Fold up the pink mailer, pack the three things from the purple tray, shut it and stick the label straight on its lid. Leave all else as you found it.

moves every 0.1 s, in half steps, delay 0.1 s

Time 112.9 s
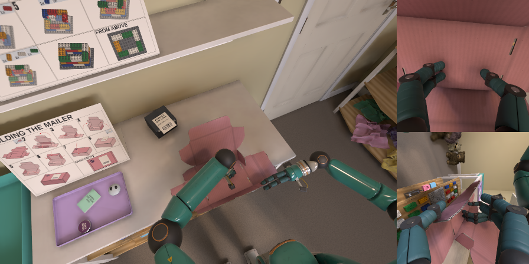C561 R574716304414536465466407489064t500459645i512540646m488540647e680688276 L526723313500600500409500459065t500541646i512459647m488458647e481658254

Li500507500m500501500
Lt500496500
Li500508500m500502500
hold
R492492518
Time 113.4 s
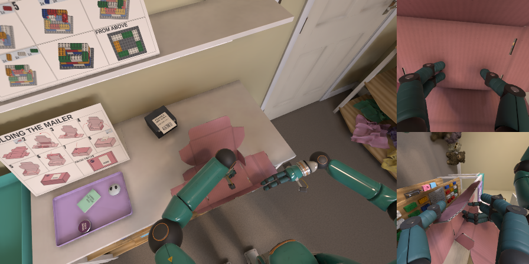C561 R574716303414536465466407489064t500459645i512540646m488540647e680688275 L526723313499600500409499459065t500542646i512460647m488459646e481658254

R481478546499498502500 Lm500502500
R463472558 Lt500495500
R443476548500498500500
R432484524 Lm500503500
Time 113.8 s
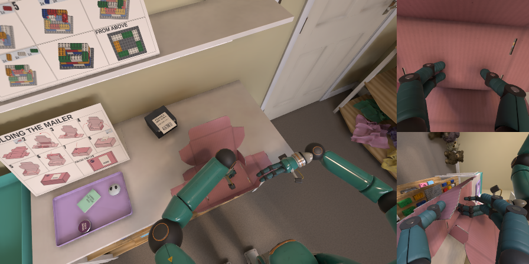C561 R569711312414535464467406489065t500458646i512540646m488540647e674688282 L526723313499600500409499459065t500542646i512460647m488459646e481658254

R427492491e460504526
R436504466
R455514453
R474516460t500501500 Lt500494499
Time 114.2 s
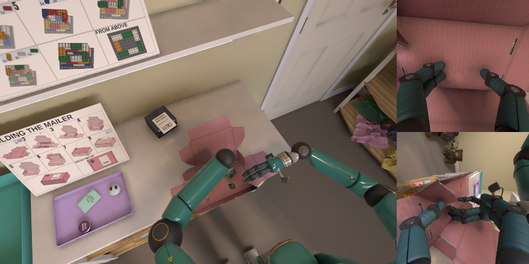C561 R554710309414535463466406489064t500458645i512540646m488540647e664689288 L526723313500600500409499459065t500542646i512460647m488460646e481658254

R490510482
R510496516
R534482551 Lt500495500
R561478563
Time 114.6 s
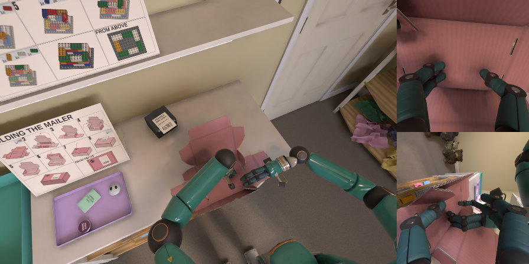C561 R554711308414535463467406489064t500459645i512540646m488540647e664691286 L526724313500600500409500460064t500541645i512460646m488460646e481658254

R584486552 Li500508500
R594500525500508500500 Lm500502501
R592510500500524500500e587484439
R581518482498538499500
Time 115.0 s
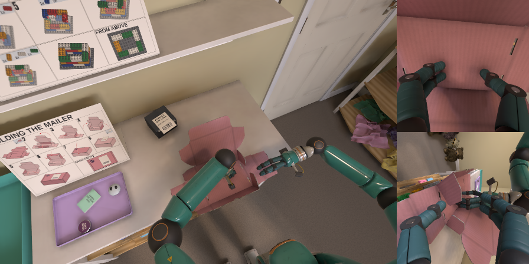C561 R575709316411535471466406491064t500459645i512540646m488540647e679685281 L526723313500600500409500460063t500541645i512460646m488460647e481658254

R570526473498548499500 Li500508501
R555544477500540500500 Lt500495501
R536574493502520501500
R518572504 Li500506500m500501500
